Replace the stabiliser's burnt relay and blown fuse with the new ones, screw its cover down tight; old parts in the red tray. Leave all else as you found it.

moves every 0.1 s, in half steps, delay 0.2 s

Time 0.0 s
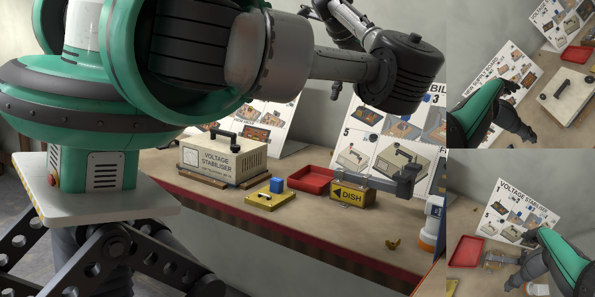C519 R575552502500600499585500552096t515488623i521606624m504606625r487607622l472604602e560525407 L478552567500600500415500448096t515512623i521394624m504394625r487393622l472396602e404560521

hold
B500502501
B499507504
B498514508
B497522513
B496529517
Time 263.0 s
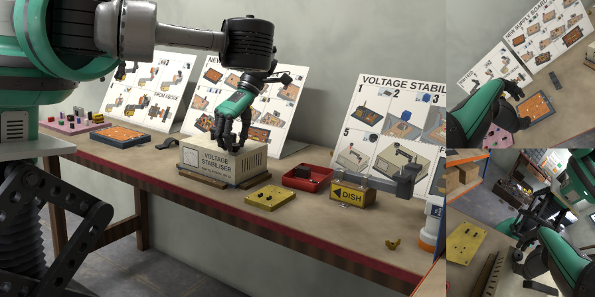C519 R510591526499600501425500434031t514524624i524570625m507570625r490540566l479539559e512523468 L415559602500600500437500423043t515482624i524424626m506424625r490460566l478461560e314516581

R500500500499502498500t501505500i500497501m500494500
R500500500500504500500
R499500498500508500500t500505500i500496500m500494500
R500500497500512500500t500504500i500494500m500494500
R500500497500522500500t500499500i500494500m500494500
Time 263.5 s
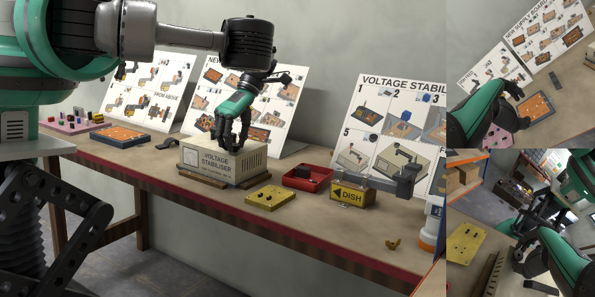C519 R510591526499600500424500435025t515527624i524568626m507566626r490540566l479539559e512523468 L415559602500600500437500423043t515482624i524424626m506424625r490460566l478461560e314516581

R502500499500538500500i500495500m500497500e505496479
R500500500500570500500t501504499i500499499m500497499
R502500499500600500500t502512498i499498499m499496498r500500499l500501499
R502500499501616502500t502517496i499495498m499493497r500500497l501501497e509498405
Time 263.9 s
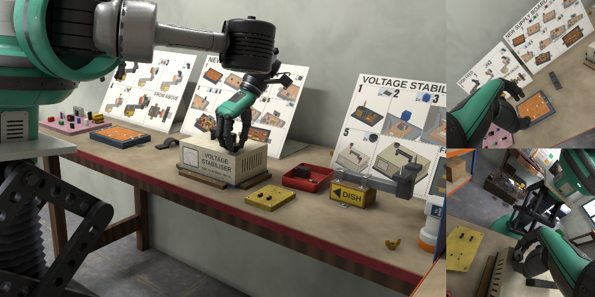C519 R510591526499600500415500447021t514526625i524563626m507562626r490540566l479539559e513523465 L415559602500600500437500423043t515482624i524424626m506424625r490460566l478461560e314516581

R502500499501618502500t502517495i499494498m499492496
R500500497501618502500i499493498m500491496r500500497
R500500497501618502500t502515496r500500497l500500498
R500498497501616502500l500500498e484480401
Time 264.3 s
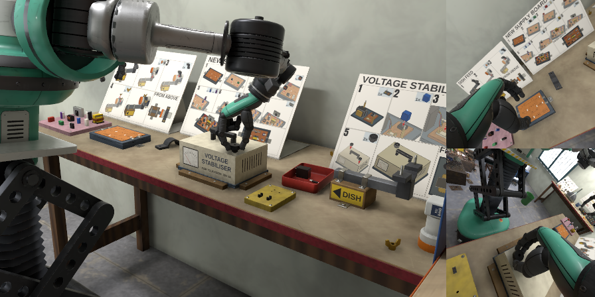C519 R510591526500600500402500519018t514529624i524563625m506562626r490540563l479540557e514522448 L415559602500600500437500423043t515482624i524424626m506424625r490460566l478461560e314516581

R500500497500612500500r500500497l500500498
R500500497502600499500r500500497l500501498
R499500498502586499500
R498500497503580500500i499492498r500501498l500501498
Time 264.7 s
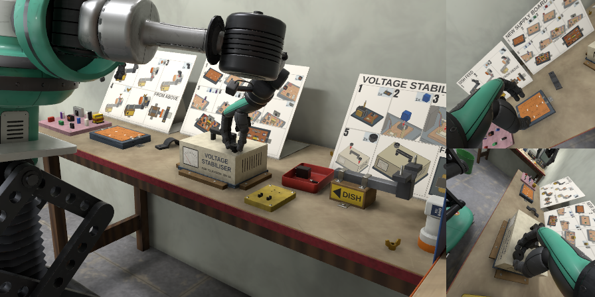C519 R510591526500600499446501584018t514530624i524563625m506563626r490540560l479540554e512519429 L415559602500600500437500423043t515482624i524424626m506424625r490460566l478461560e314516581

R498500497501578502500
R499500498500576500500
R499500498500576500500r499501499l500501499
R497500500500586500500
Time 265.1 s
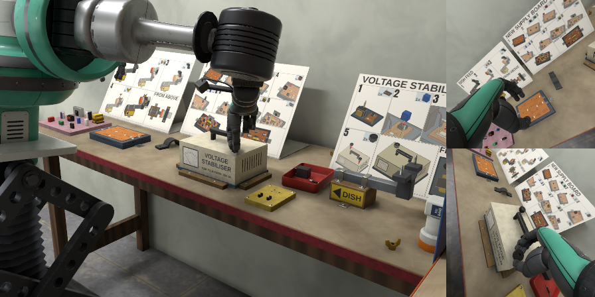C519 R510591526499600500502500600018t514530624i524563626m507563626r491541558l478541552e509518422 L415559602500600500437500423043t515482624i524424626m506424625r490460566l478461560e314516581

R497498500500600500500e510526535
R498498501502612499500r500501499
R498498501502618499500
R498498501502606499500
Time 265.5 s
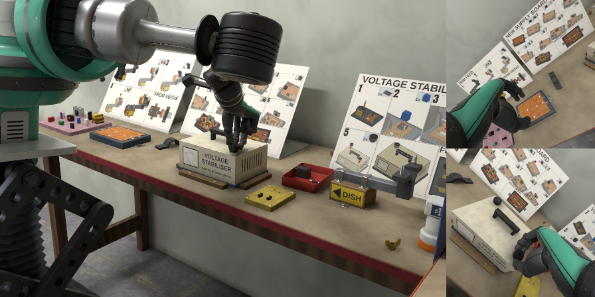C519 R510591526499600499558501582018t514530624i524563626m507563626r490542557l478542551e510521424 L415559602500600500437500423043t515482624i524424626m506424625r490460566l478461560e314516581

R498498501500584500500e511526581
R498496501497556500500
hold
R498498501499508498500
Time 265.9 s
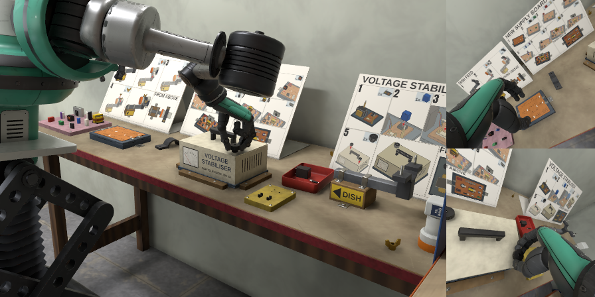C519 R510591526499600501597501523018t514530624i524563626m507563626r490542556l478542551e513528439 L415559602500600500437500423043t515482624i524424626m506424625r490460566l478461560e314516581

hold
R497498500500500500500
R498498501500498500500t501507498i499496499m500495498
R498498501500494500500t500499500i500499500m500499500
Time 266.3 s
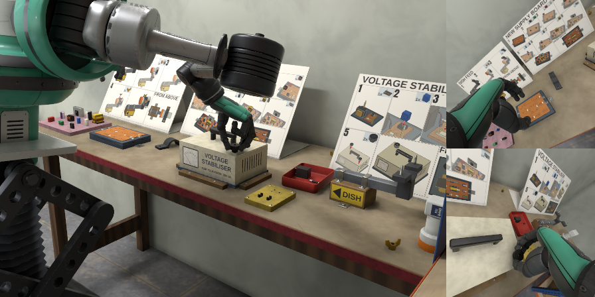C519 R510591526500600500599500511018t514530624i524563626m507563626r490542556l478542551e513529443 L415559602500600500437500423043t515482624i524424626m506424625r490460566l478461560e314516581

R498498501500482500500i500501500m500501500
R499498498500464500500t500499500i500502500m500502500
R499498498500436500500t500498500i500502500m500502500
R500500500500408500500t500497500i500503500m500503500
